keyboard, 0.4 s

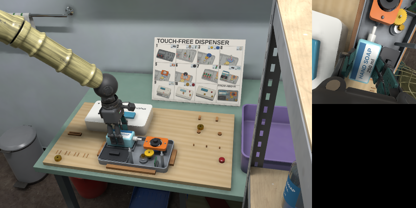R -206 790 881, 7 100 -2, -24 -1 -97, 53. Base. Camera 866, -5 59 80, 100 8 0

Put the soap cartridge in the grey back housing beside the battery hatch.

> d3 f4 s1 i1 j4 x11 B 0 0 0.1
